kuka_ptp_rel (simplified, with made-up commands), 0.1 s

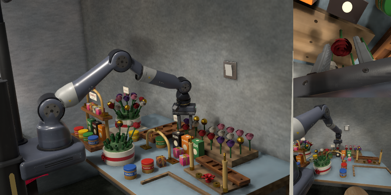R joints 18 67 45 8 64 -59, 680 -167 924, 11 10 -99, -61 79 1, 44. Torso joints 575. Base. Camera -514 -1550 1557, 56 79 -25, 81 -59 -7

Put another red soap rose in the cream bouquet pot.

PTP_REL {A1 0.00, A2 0.22, A3 -0.11, A4 0.01, A5 -0.11, A6 -0.01}
